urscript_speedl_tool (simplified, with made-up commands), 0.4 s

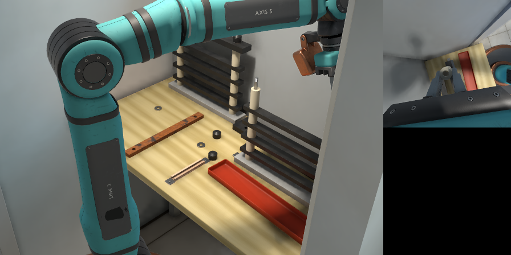R 355 601 978, 22 93 -28, -79 0 -61, 24. Camera 945, 0 57 82, 100 0 0

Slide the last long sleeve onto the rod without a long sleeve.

speedl(in_tool([-0.020, 0.000, 0.056, 0.00, 0.00, 0.00]), a=5)
rq_move(255)
